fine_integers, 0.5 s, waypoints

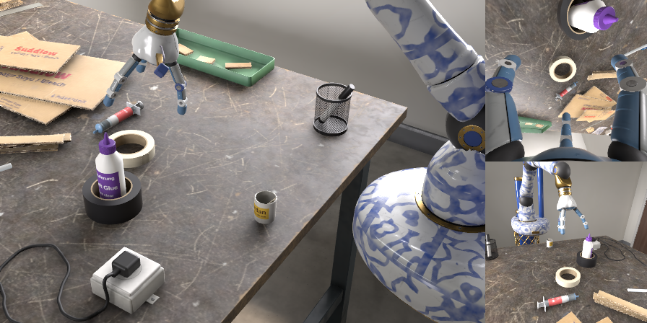R 673 123 209, 27 9 -96, 93 24 28, 142, tips 0 -82 146, 71 40 147, -71 41 147. Camera -119 1014 904, 43 -68 -59, -84 -54 1
67296,12336,20920,18113,23367,3528,14210,0,-8173,14640,7093,4046,14664,-7054,4105,14654

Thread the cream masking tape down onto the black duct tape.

71771,8272,11520,19818,23158,1592,14210,0,-8228,14637,7096,4052,14658,-7063,4057,14681
